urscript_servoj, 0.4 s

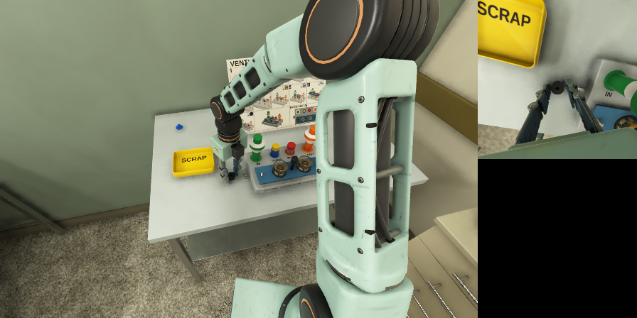R joints -11 32 23 109 -18 43 -3, 435 229 26, 0 0 -100, 73 -68 0, 37. Torso joints 326. Base. Camera -2 145 610, 65 8 -75, 13 -99 0
servoj([-0.1928, 0.5569, 0.4037, 1.8972, -0.3120, 0.7532, -0.0498])
rq_move(186)
set_torso([0.326])
set_base([0.000, 0.000, 0.0000])

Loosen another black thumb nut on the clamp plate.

servoj([-0.2151, 0.4717, 0.3343, 1.9119, -0.2108, 0.7966, 0.2123])
set_base([0.000, 0.000, 0.0002])
